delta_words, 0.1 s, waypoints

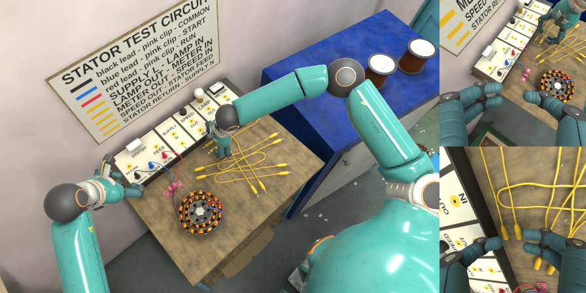R -46 906 486, -20 96 17, 45 25 -86, 29, tips 0 -24 130, 12 22 130, -12 22 130. L -263 726 281, 14 86 50, 94 4 -34, 29, tips 0 24 130, 12 -23 131, -12 -22 131. Base. Camera 942, -3 88 46, 100 3 0

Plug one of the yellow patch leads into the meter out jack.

R right 0 tipaway 0 close 6t500506500i500496500m500496500 L down 1 close 1t500500500i500500500m500500500 B500500500
